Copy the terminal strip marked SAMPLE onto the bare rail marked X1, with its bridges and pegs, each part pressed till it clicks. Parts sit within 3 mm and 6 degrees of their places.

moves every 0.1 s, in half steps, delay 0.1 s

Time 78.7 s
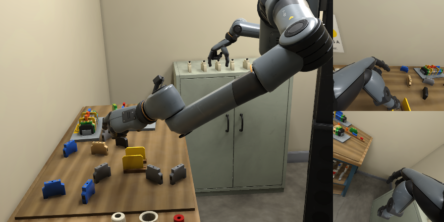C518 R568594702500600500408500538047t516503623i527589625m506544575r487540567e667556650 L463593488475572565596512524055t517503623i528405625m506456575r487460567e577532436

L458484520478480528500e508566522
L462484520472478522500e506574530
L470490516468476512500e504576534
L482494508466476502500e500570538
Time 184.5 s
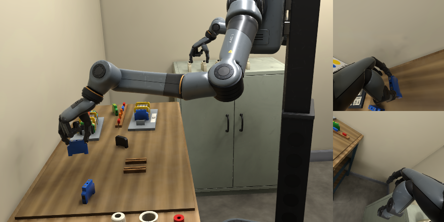C518 R545593730500600500407500536047t516503623i527589625m506544575r487540567e646556681 L432602497499600500592501540023t515483623i526429625m506456564r487458557e543561483

L541488606502508498500t505480496m500499500r500499500
L541488606500508500500
L541492606500508500500
L541492606500508498500
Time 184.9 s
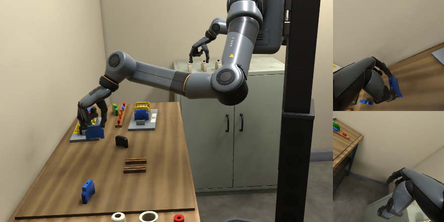C518 R545593730500600500407500536047t516503623i527589625m506544575r487540567e646556681 L441599520499600500594501534024t517483624i526429625m506455564r486457556e545565487

L541492604502508498500e490516522
L539494604502508500500e488516524
L539496606500508500500e484518530
L541496606500508498500
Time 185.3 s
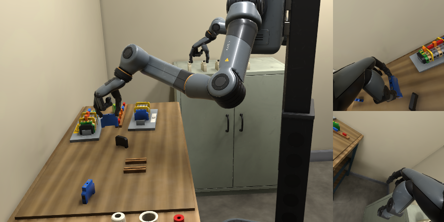C518 R545593729500600500407500536047t516503623i527589625m506544575r487540567e646556681 L450598542499600500596501529024t517483624i526429625m506455564r486457557e543569492

L541496604500508498500
L541498606500508500500
L541500606500508500500
L541500606502508498500e475518552
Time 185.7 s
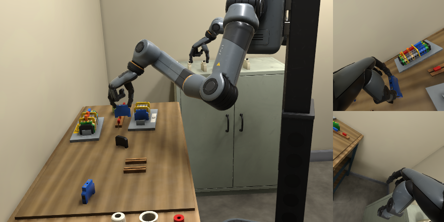C518 R545593730500600500407500536047t516503623i527589625m506544575r487540567e646556681 L459597565499600499597501524024t517483624i526429625m506455564r486457557e538574503

L541502604502508498500e475516554
L541504602500508500500e477514560
L539508600500508500500e481514562
L535512590500506500500e485512558
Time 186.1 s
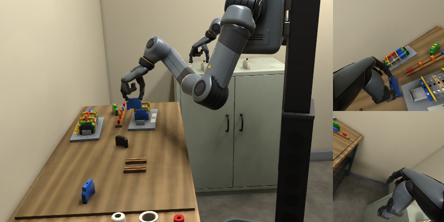C518 R545593730500600500407500536047t516503623i527589625m506544575r487540567e646556681 L467598587499600499598501518024t517483624i526429625m506455564r486457557e534577515

L523522560500504498500
L512528528
L504520508502502500500
L502508500
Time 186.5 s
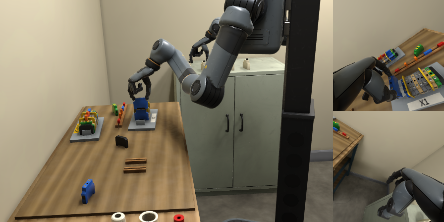C518 R545593730500600500407500536047t516503623i527589625m506544575r487540567e646556681 L471603596500600499599500516024t517483624i526429625m506455564r486457557e533578520

hold
hold
hold
L496520500502498500500
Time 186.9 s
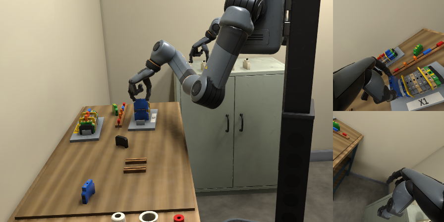C518 R545593730500600500407500536047t516503623i527589625m506544575r487540567e646556681 L471603596500600500599500516024t517483624i526429625m506455564r486457557e533578520

L496538500504498502500
L498546500502498502500
L500544502
L500538506
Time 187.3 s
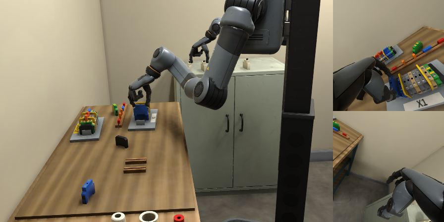C518 R545593729500600500407500536047t516503623i527589625m506544575r487540567e646556681 L470612596499600501599501517024t517483624i526429625m506455564r486457557e536579520

L500528506
L500522504
L502522502e500498498
L502524502e500498496
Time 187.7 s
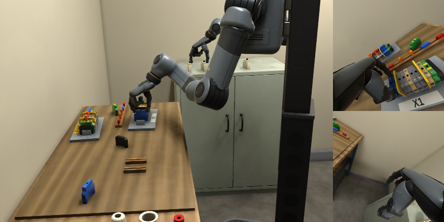C518 R545593730500600500407500536047t516503623i527589625m506544575r487540567e646556681 L470616597498600501599502517024t516483623i526429625m506455564r486457557e536579520

L502532500
L502538500
L504544500t503480497
L504542500
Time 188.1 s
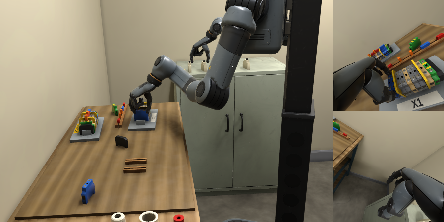C518 R546593729500600500407499536047t516503623i527589625m506544575r487540567e646556681 L470618597496600502598503517024t515483623i526430624m506455564r486457557e536579520

L504538500
L502520498
L500502496
L500500496
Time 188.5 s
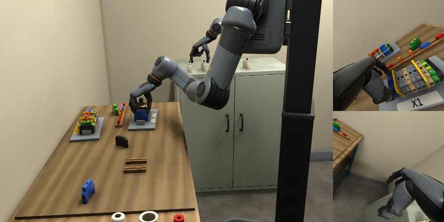C518 R545594730500600500407500536047t516503623i527589625m506544575r487540567e646556681 L470617597498600502598502517024t514483623i526430624m506455564r486457557e537580520

hold
Lt504479496i499518495
hold
Lt502484498i499514497
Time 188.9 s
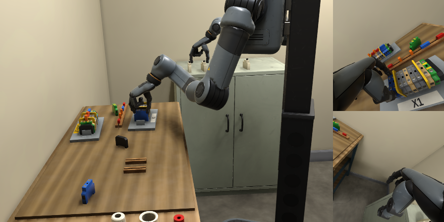C518 R545593730500600500407500536047t516503623i527589625m506544575r487540567e646556681 L470617597498600501598502517024t515483623i526430624m506455564r486457557e536580520

L500502498t501495499i500505499
L500496498t500501500i500499500
L500474496t500501500i500499500
L498450486500496500500t500502500i500499500
L493448454500486500500t500502500i500498500e498494480
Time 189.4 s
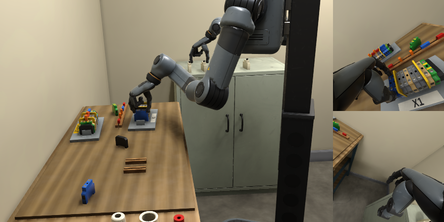C518 R545593730500600500407500536047t516503623i527589625m506544575r487540567e646556681 L470614596498600501598501517026t515485624i526428625m506455564r486457557e536579520

L485464418500478498500t501506500i501491500m500501505r500502504e508494462
L481478400500474498500t501511500i501486500m500502507r500503506e519494454
L481486394498472500500t502511500i502485500m500501509r500502507e523494454
L481490394498470500500r500500506e524492458
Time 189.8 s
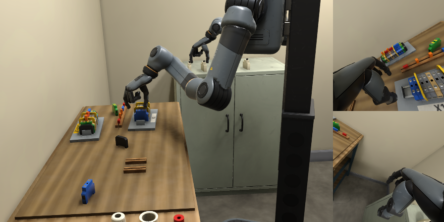C518 R545593730500600500407500536047t516503623i527589625m506544575r487540567e646556681 L467606579499600501594500533039t515493624i527417625m506457569r487459561e539578510

L481492396498470500500t501503500m500499504r500500504e524492460
L481494398500472500500e524490464
L481496396498472500500e524490466
L481498394498472500500m500500501r500500501e522490470
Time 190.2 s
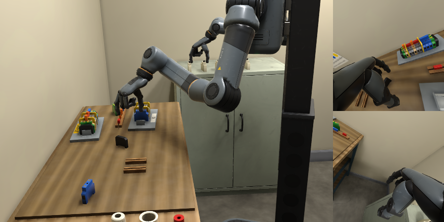C518 R545593730500600500407500536047t516503623i527589625m506544575r487540567e646556681 L463605557499600501585500552048t517498624i527410625m506456574r487460566e545576502

L481498394498470500500e518490472
L481498394500470500500e516490474
L479498396500472500500
L479500396498472500500
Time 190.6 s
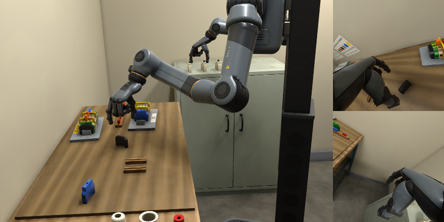C518 R545593730500600500407500536047t516503623i527589625m506544575r487540567e646556681 L459604534499600501572500570048t517498624i527410625m506456575r487460567e549574497

L481500396498470500500
L481504396498470500500e502490484
L481504396500472500500e498488482
L481504396500472500500e494488486
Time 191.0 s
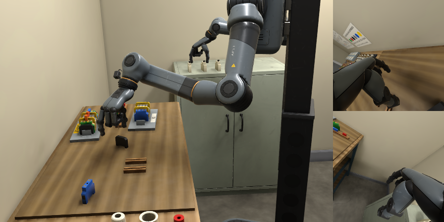C518 R545593730500600500407500536047t516503623i527589625m506544575r487540567e646556681 L454605512499600500555500583048t517498624i527410625m506456575r487460567e550572493

L481504396498472500500
L479506396498472500500
L479508394498472500500
L481508396498472500500
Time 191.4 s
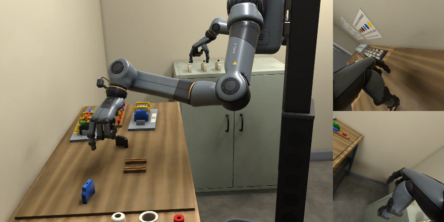C518 R545593730500600500407500536047t516503623i527589625m506544575r487540567e646556681 L450606489500600500537500593048t517498624i527410625m506456575r487460567e547570492

L481512398500472500500e472484492
L481516400500472500500e468482492
L483520406498474500500e466484496
L487524430498480502500e474488500
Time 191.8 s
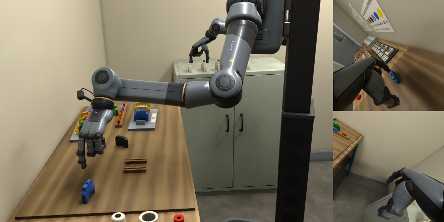C518 R545593730500600500407500536047t516503623i527589625m506544575r487540567e646556681 L446609467501600501517499599048t517498624i527410625m506456575r487460567e540567491

L493522454498488502500e482494502
L496514478498494500500
hold
L500500502
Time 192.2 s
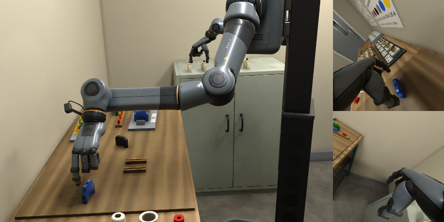C518 R545593729500600500407500536047t516503623i527589625m506544575r487540567e646556681 L445613459501600500508500600048t517498624i527410625m506456575r487460567e538566491

hold
hold
hold
L502516500502496502500t500496500i499507500
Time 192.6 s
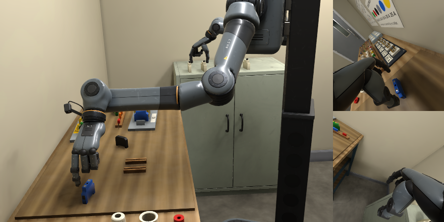C518 R545593730500600500407500536047t516503623i527589625m506544575r487540567e646556681 L445613459500600500508500600048t517498624i527410625m506456575r487460567e538566491

L504532500502492502500
L502536500502492502500t500496500
L500530500t500496500i499506500
L500520500500500500500i499506500
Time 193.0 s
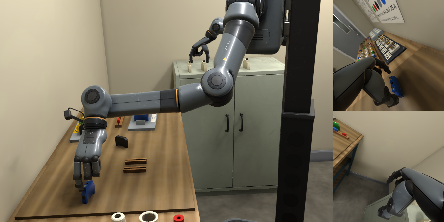C518 R545593730500600500407500536047t516503623i527589625m506544575r487540567e646556681 L445621459499600501504499600038t517493624i527419625m506456575r487460567e537567493

Lt500497500
Lt500497500i500505500
Lt500497500i500505500
Lt500497500
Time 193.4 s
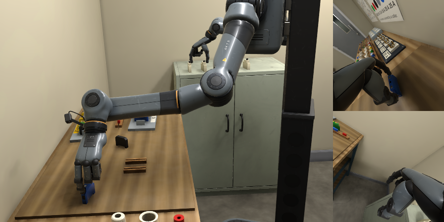C518 R545593730500600500407500536047t516503623i527589625m506544575r487540567e646556681 L445621459499600501504499600033t517490624i526425625m506456575r487460567e537567493

Lt500496500i500504500
Lt500496500i500504500
Lt500495500i500504500
Lt500495500i500501500
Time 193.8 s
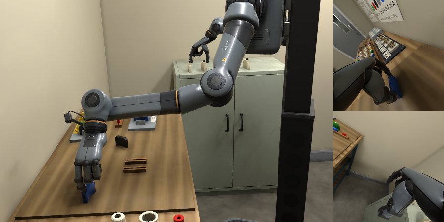C518 R545593730500600500407500536047t516503623i527589625m506544575r487540567e646556681 L445621459499600501504499600027t517486624i526429625m506456575r487460567e537567493

Lt500493499i499506499m500500499r500500499
Lt501487498i499513497m500500497r500500497
Lt502481497i499520495
Lm500500497r500500497
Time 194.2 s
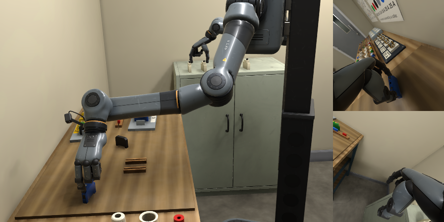C518 R545593730500600500407500536047t516503623i527589625m506544575r487540567e646556681 L445621459499600501504499600024t516484623i526430625m506456572r487460564e537567493

Lt503479496i498521494m500500497r500500497
Li498520494m500500497r500500497
Lm500500497r500500497
L500496500
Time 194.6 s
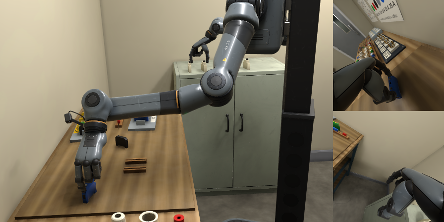C518 R545593730500600500407500536047t516503623i527589625m506544575r487540567e646556681 L445621459499600501504499600024t515484623i526430625m506456569r487459561e537567493

L502476502m500500497r500499497
L504454510500502500500
L508444536500510500500
L513442566500520500500t505479497m500500497r500499498e530504488
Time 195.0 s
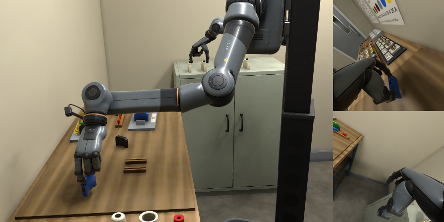C518 R545593729500600500407500536047t516503623i527589625m506544575r487540567e646556681 L446613462499600501507499600024t515484623i526430625m506456566r487459558e539567492

L517452588500526500500e534506492
L519462600500530498500e530510498
L521474604500530498500e526512502
L521480606500530498500e522510504
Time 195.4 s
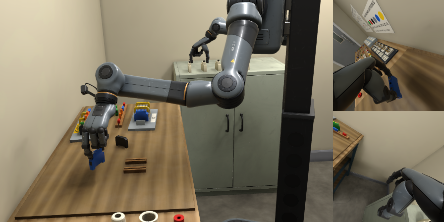C518 R545593730500600500407500536047t516503623i527589625m506544575r487540567e646556681 L450604482499600500528500596024t516484624i526430625m506456564r486458556e546569491

L519482606500532500500e518510506
L521484606502532500500e514510508
L521486606502532498500e508508508
L521488606500530498500e502506510
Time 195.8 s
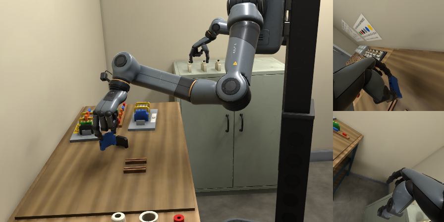C518 R545593730500600500407500536047t516503623i527589625m506544575r487540567e646556681 L454600505499600500549500587024t516484624i526430625m506456564r486458556e549571493

L519492606500530500500e498508512
L519492608502532500500e494508514
L519492606502532498500e490508514
L521494606500532498500e484508518
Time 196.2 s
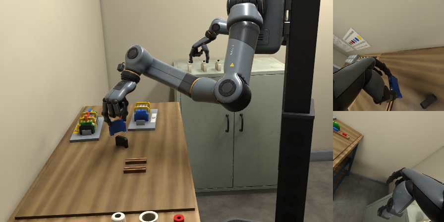C518 R545593730500600500407500536047t516503623i527589625m506544575r487540567e646556681 L458599528500600500568500573024t516484624i526430625m506456564r486458556e548573495

L521496606500530500500e482508520
L521496606502530500500
L521496606502532500500
L521498606500532500500
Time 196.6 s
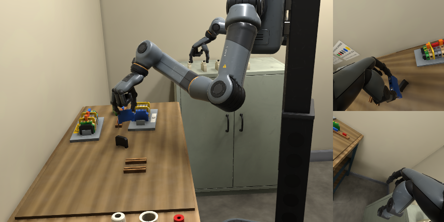C518 R545593730500600500407500536047t516503623i527589625m506544575r487540567e646556681 L463598550500600500583500556024t516484624i526430625m506456564r486458556e544575501

L519500606500532500500e470506532
L519500606502532500500e468506534
L521502606502532498500e470506540
L521504604500530498500e470506544
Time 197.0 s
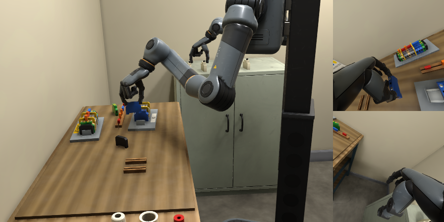C518 R545593730500600500407500536047t516503623i527589625m506544575r487540567e646556681 L467598573500600500594500535024t516484624i526430625m506456564r486458556e537576508

L519508600500530500500e474504544
L517512588502526500500e480504538
L511520558502518500500
L506528526502508500500
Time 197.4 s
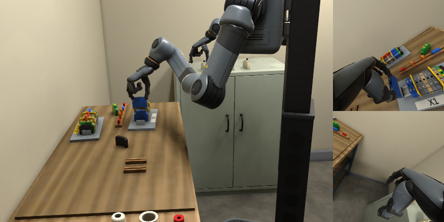C518 R545593730500600500407500536047t516503623i527589625m506544575r487540567e646556681 L470601592500600499599500517024t516484624i526430625m506456564r486458556e533577516

L502520508
hold
Lt505479496m500499500r500499500
hold
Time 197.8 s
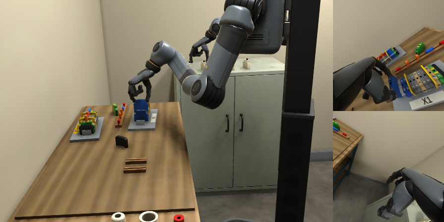C518 R545593729500600500407500536047t516503623i527589625m506544575r487540567e646556681 L471603593500600500599500516024t516484624i526430625m506456564r486458556e533577517

hold
L496518500502500500500
L494538502504498502500
L496546502504498502500
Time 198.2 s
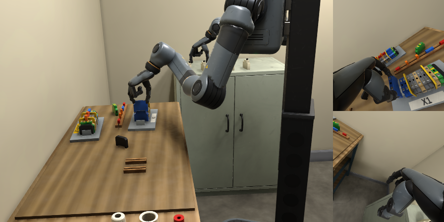C518 R545593730500600500407500536047t516503623i527589625m506544575r487540567e646556681 L470607593499600501599500517025t517484624i526430625m506455564r486457556e534578516

L498544504
L500536506
L502528506
L502522504
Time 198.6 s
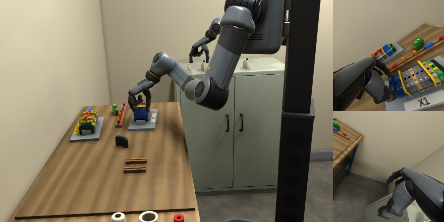C518 R545593730500600500407500536047t516503623i527589625m506544575r487540567e646556681 L470615594499600502599501517024t516484624i526430625m506455564r486457556e536579516

L502524502e498498498
L502524502
L502528502
L502536502
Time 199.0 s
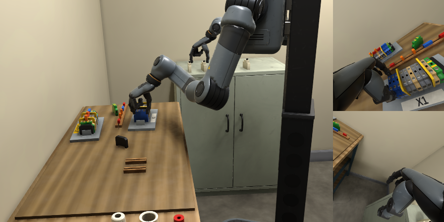C518 R546593729500600500407500536047t516503623i527589625m506544575r487540567e646556681 L470617594498600503599502517024t515483623i526430625m506455564r486457556e536578516

L502544502t503479496
L504542502
L504538502
L502520500
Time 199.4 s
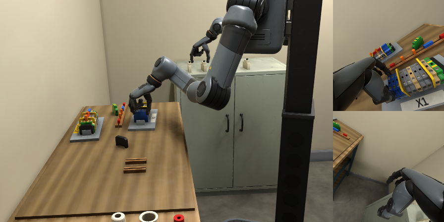C518 R546593729499600500407499535047t516503623i527589625m506544575r487540567e646556681 L469618594496600503598504518024t514484623i526431624m506455564r486457556e536578516

L500504498
L500500498
hold
hold
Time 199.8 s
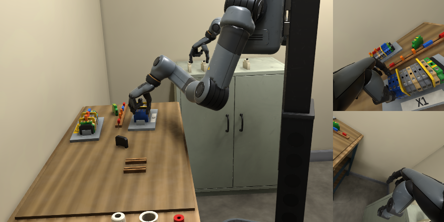C518 R545593730500600500407500536047t516503623i527589625m506544575r487540567e646556681 L469617594498600503599501517024t514484623i526431625m506455564r486457556e536579516

hold
L500502500t503484498i499515496
L500494500t501495500i500505499
L500470500t500501500i500499500
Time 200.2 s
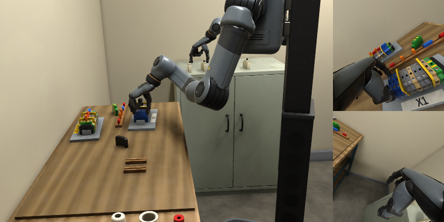C518 R545593730500600500407500536047t516503623i527589625m506544575r487540567e646556681 L470617594499600502599501517025t515484623i526430625m506455564r486457556e536579516

L498442502500502500500t500501500i500499500
L488432514500512500500t500502500i500499500e470488506
L478448528498524500500t501506500i501492500m500501504r500502504
L468468538498532500500t501510500i501486500m500501507r500503506
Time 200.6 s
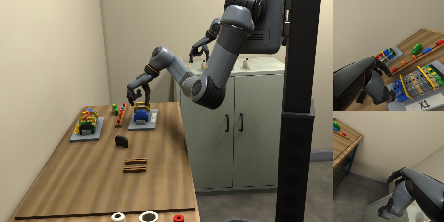C518 R545593730500600500407500536047t516503623i527589625m506544575r487540567e646556681 L467605597499600502600501508028t515486623i526427625m506456564r486457557e531576517

L462486544500536500500t502513500i502483500m500502508r500503507
L459494546500538500500t501508500m500500506r500501506
L459496546500538500500t501504500m500500504r500500504
L460498544500538500500m500499503
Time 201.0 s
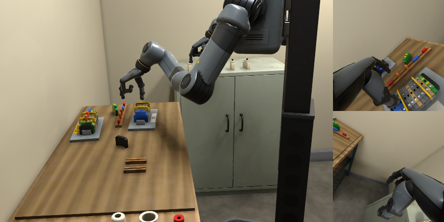C518 R545593730500600500407500536047t516503623i527589625m506544575r487540567e646556681 L459603607500600501598500481047t516497624i527411625m506457573r487460565e523572521

L460500544500540500500r500500501
L461502546500540500500r500500501
L461504546500538500500
L459506546502538502500
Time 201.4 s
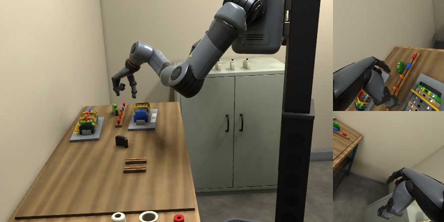C518 R545593730500600500407500536047t516503623i527589625m506544575r487540567e646556681 L451603616501600500588500453048t516498624i527410625m506456575r487460566e515567525

L459508546502538502500
L461510546500538500500
L461512546500538500500
L459518546500538502500
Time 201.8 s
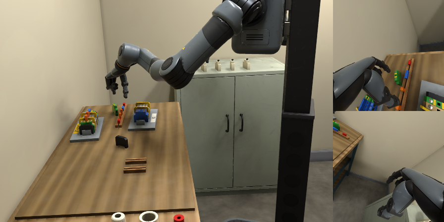C518 R545593730500600500407500536047t516503623i527589625m506544575r487540567e646556681 L442605626501600500572499430048t516498624i527410625m506456575r487460567e507561533

L464524544500536502500
L472530532502528502500
L482530522502518500500
L492522508500510500500
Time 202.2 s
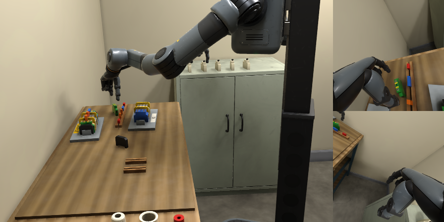C518 R545593730500600500407500536047t516503623i527589625m506544575r487540567e646556681 L436611634500600500555500417048t516498624i527410625m506456575r487460567e503556542

L498506502
L500502498
hold
hold
L500518500t500498500i499504500
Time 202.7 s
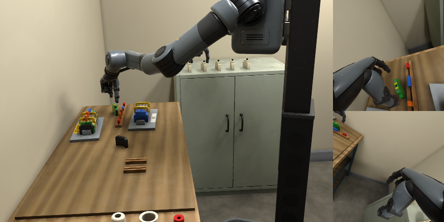C518 R545593730500600500407500536047t516503623i527589625m506544575r487540567e646556681 L436612634500600500554500416048t516498624i527410625m506456575r487460567e503556543

L500534498t500495500i499506500
L502540498
L502532500500498500500t500496500i499505500
L500518500t500496500i499505500
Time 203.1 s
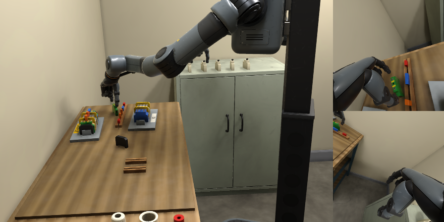C518 R545593730500600500407500536047t516503623i527589625m506544575r487540567e646556681 L436619634500600500554500416041t517494624i527416625m506456575r487460567e504557545

L500506500500500500500i499505500
Lt500497500i499505500
Lt500497500i499505500
Lt500497500i499505500
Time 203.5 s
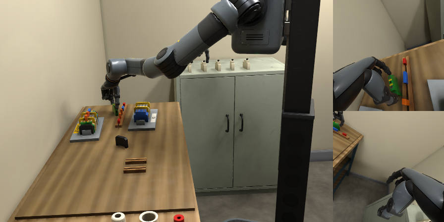C518 R545593730500600500407500536047t516503623i527589625m506544575r487540567e646556681 L436620634500600500554500416034t517490624i526422625m506456575r487460567e505557545

Lt500497500i499505500
Lt500496500i499505500
Lt500496500i499505500
Lt500495500i500505500
